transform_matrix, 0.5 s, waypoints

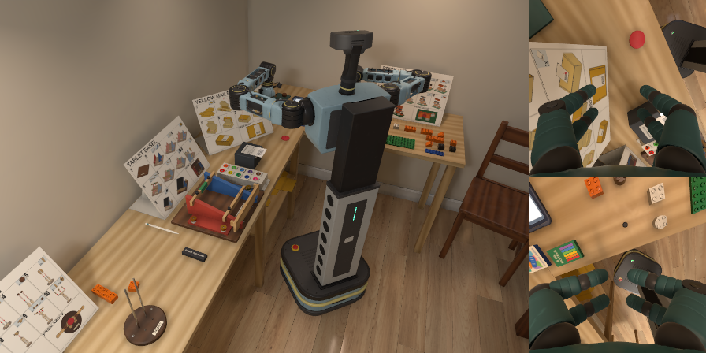R 379 -271 172, 0 0 -100, -88 -48 0, 20, tips 19 -18 109, 19 18 109, -19 18 109, -19 -18 109. L 521 165 201, 0 0 -100, -98 -22 0, 57, tips 19 37 131, 19 -36 131, -19 -37 131, -19 37 131. Base. Camera -1152 841 1212, 72 -29 -64, -36 -93 1
right matrix: 0.476 -0.880 0.000 0.379 -0.880 -0.476 -0.004 -0.271 0.004 0.002 -1.000 0.172; gripper: 0.020; thumb: 0.019 -0.018 0.109; index: 0.019 0.018 0.109; middle: -0.019 0.018 0.109; ring: -0.019 -0.018 0.109
left matrix: 0.221 -0.975 0.002 0.521 -0.975 -0.221 -0.003 0.165 0.003 -0.001 -1.000 0.201; gripper: 0.057; thumb: 0.019 0.037 0.131; index: 0.019 -0.036 0.131; middle: -0.019 -0.037 0.131; ring: -0.019 0.037 0.131
base: 0.000 0.000 0.000

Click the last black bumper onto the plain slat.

right matrix: 0.476 -0.879 0.001 0.379 -0.879 -0.476 -0.005 -0.272 0.004 0.002 -1.000 0.172
left matrix: 0.221 -0.975 0.004 0.520 -0.975 -0.221 -0.003 0.164 0.004 -0.003 -1.000 0.202; gripper: 0.058; index: 0.019 -0.037 0.131; middle: -0.019 -0.037 0.130
base: 0.063 -0.042 -0.182
